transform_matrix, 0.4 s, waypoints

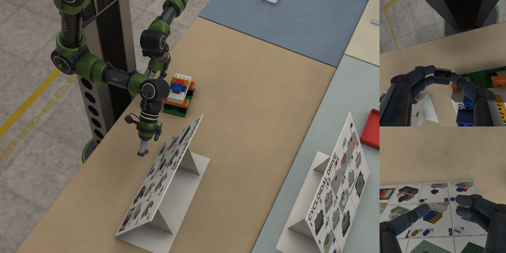R 332 -267 163, 0 0 -100, -27 96 0, 44, tips 0 -31 129, 12 30 130, -12 30 130. L 143 -15 114, -6 -37 -93, 14 92 -37, 25, tips 0 20 144, 12 -22 146, -12 -22 146. Base. Camera 941 -926 1536, -32 48 -82, 81 58 2
right matrix: -0.964 -0.266 -0.002 0.332 -0.266 0.964 0.003 -0.267 0.001 0.003 -1.000 0.163; gripper: 0.044; thumb: 0.000 -0.031 0.129; index: 0.012 0.030 0.130; middle: -0.012 0.030 0.130
left matrix: -0.988 0.144 -0.062 0.143 0.157 0.917 -0.366 -0.015 0.004 -0.371 -0.929 0.114; gripper: 0.025; thumb: 0.000 0.020 0.144; index: 0.012 -0.022 0.146; middle: -0.012 -0.022 0.146
base: 0.000 0.000 0.000

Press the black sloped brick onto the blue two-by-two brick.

left matrix: -0.628 0.774 -0.080 0.187 0.778 0.618 -0.115 0.011 -0.039 -0.134 -0.990 0.168; gripper: 0.010; thumb: 0.000 -0.007 0.130; index: 0.012 0.003 0.136; middle: -0.012 0.003 0.136
